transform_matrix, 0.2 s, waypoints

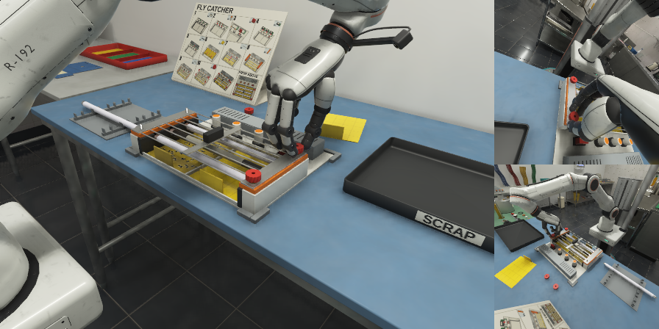R 590 -170 82, -1 0 -100, -93 37 1, 19, tips 21 45 176, 34 86 178, 9 86 177, -14 57 90, -30 56 81. Base. Camera 69 -472 380, 67 55 -50, 64 -77 1
matrix: -0.366 -0.931 -0.008 0.590 -0.931 0.366 0.003 -0.170 0.000 0.009 -1.000 0.082; gripper: 0.019; thumb: 0.021 0.045 0.176; index: 0.034 0.086 0.178; middle: 0.009 0.086 0.177; ring: -0.014 0.057 0.090; little: -0.030 0.056 0.081
base: 0.000 0.000 0.000

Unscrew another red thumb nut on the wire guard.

matrix: 0.148 -0.989 -0.009 0.590 -0.989 -0.148 0.003 -0.170 -0.004 0.009 -1.000 0.082; gripper: 0.004; thumb: 0.023 0.059 0.173; index: 0.032 0.080 0.176; middle: 0.009 0.083 0.176; ring: -0.014 0.058 0.083; little: -0.030 0.058 0.075
base: 0.000 0.000 0.001
